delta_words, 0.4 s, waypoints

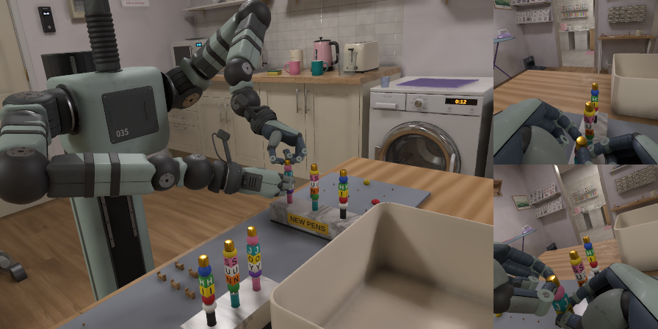R 65 302 762, 64 38 67, 73 0 -69, 2, tips 13 27 103, 14 47 105, 5 38 53, -8 36 47. L 69 268 765, -7 71 -70, -100 0 9, 5, tips 14 -24 91, 16 -48 92, 5 -36 62, -8 -34 56. Base. Camera 410, -3 32 95, 100 8 0

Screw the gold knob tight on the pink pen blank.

R right 0 close 2t506537478i509464474m500500500r500500500 L right 0 close 5t501487494i502511492m500500496r500500497
